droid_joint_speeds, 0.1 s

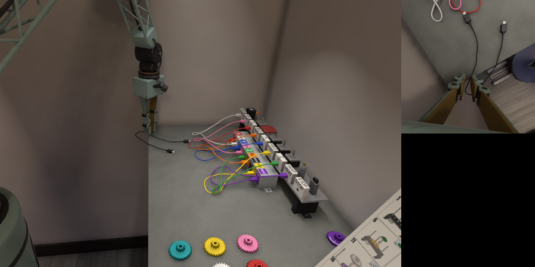R joints -14 46 105 0 29 98, 772 190 31, 0 0 -100, -99 -11 0, 17. Torso joints 166. Base. Camera -18 -588 573, 75 48 -45, 56 -82 8

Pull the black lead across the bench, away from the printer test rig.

[0.00, -0.24, -0.06, 0.00, 0.30, 0.00, 0.82, 0.000, 0.000, 0.000, 0.00]
